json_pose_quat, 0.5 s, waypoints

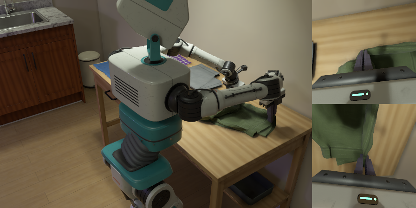R 647 -210 843, 20 -1 -98, 98 -8 20, 8. L 661 2 846, 47 -4 -88, -8 -100 0, 4. Base. Camera -613 -928 1771, 51 68 -53, 79 -61 -2
{"right": {"position": [0.647, -0.210, 0.843], "rotation": [0.073, 0.732, 0.674, 0.070], "gripper": 0.008}, "left": {"position": [0.661, 0.002, 0.846], "rotation": [0.011, 0.970, -0.041, 0.241], "gripper": 0.004}, "base": [0.000, 0.000, 0.000]}

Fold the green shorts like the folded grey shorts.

{"right": {"position": [0.663, -0.216, 0.829], "rotation": [0.089, 0.730, 0.673, 0.081], "gripper": 0.005}, "left": {"position": [0.677, -0.004, 0.829], "rotation": [0.011, 0.965, -0.041, 0.259], "gripper": 0.000}}
